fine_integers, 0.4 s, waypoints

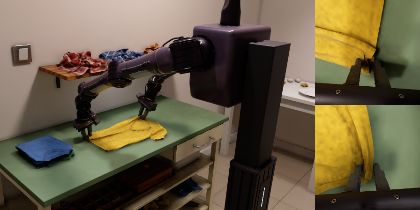R 690 -199 805, 32 12 -94, 95 -2 32, 23. L 688 191 804, 24 -25 -94, 3 97 -25, 23. Base. Camera -550 1043 1492, 63 -70 -33, -73 -68 4
69022,-19852,80548,20905,20925,4821,2290,68817,19074,80369,-12,28759,-3668,2279,0,0,0

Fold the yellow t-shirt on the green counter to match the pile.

70440,-19817,82057,20901,20925,4813,2289,67897,21884,81308,-14,28762,-3677,2277,-1,8,2
